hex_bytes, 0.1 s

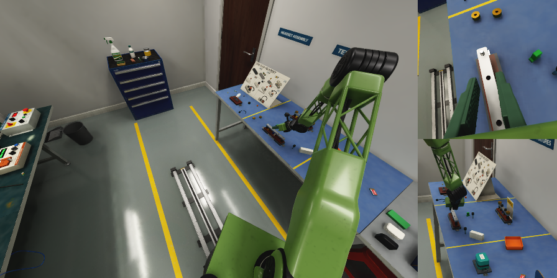R 524 809 815, -32 73 61, 90 3 43, 26. Base. Camera 892, 0 76 65, 100 0 0

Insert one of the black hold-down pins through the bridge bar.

7B48127967A872B8AABFF800800800
